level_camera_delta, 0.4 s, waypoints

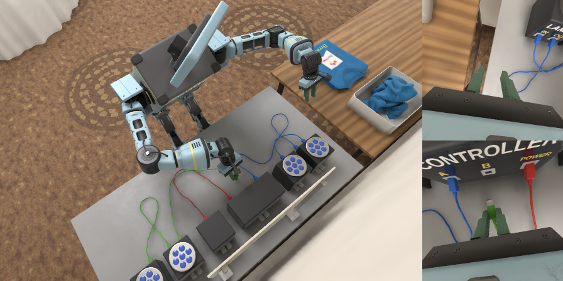R 59 1170 432, 24 94 -26, -75 0 -67, 15. L 457 1071 816, 21 94 -27, -79 0 -61, 36. Base. Camera 1233, -4 88 47, 100 4 0

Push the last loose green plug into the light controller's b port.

R513508480499509499485 L500500500 B500500500
